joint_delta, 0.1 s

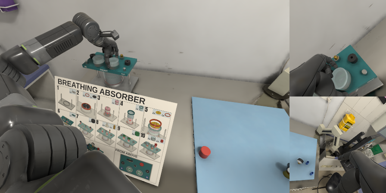R joints 122 65 -61 94 89 -115 28, 365 -386 483, 0 0 -100, 100 0 0, 96, tips 15 -12 123, 21 106 124, 4 106 125, -13 107 122, -28 104 102. L joints 128 94 -118 96 72 -67 27, 411 585 183, 0 0 -100, -92 -39 0, 48, tips 15 -4 124, 15 -90 125, 6 -44 74, -10 -40 66, -21 -39 60. Torso joints 377. Base. Head 41 45. Camera 53 54 549, 53 47 -71, 66 -75 0

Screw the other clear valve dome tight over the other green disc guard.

R500500500500500500500500t500500500 L487488504522442465629498t500498500i500502500m500500500r500500499l499500500 B500500500
